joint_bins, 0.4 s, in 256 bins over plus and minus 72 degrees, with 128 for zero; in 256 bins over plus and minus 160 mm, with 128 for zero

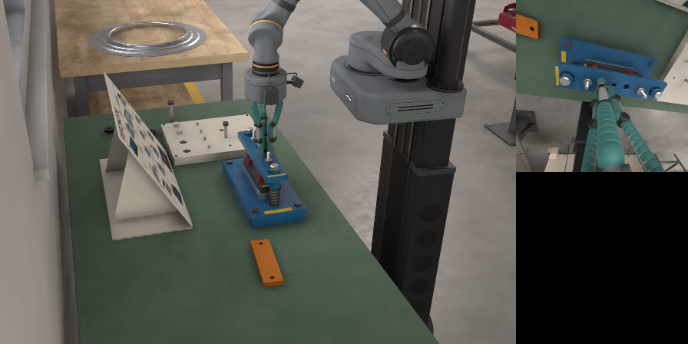R joints -96 103 33 117 -8 35 -76, 373 116 153, 0 1 -100, 86 -51 0, 12. Torso joints 853. Base. Camera 685 1518 879, -18 -86 -48, -98 20 1

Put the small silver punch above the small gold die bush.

128 128 131 128 129 125 129 16 128 128 128 128
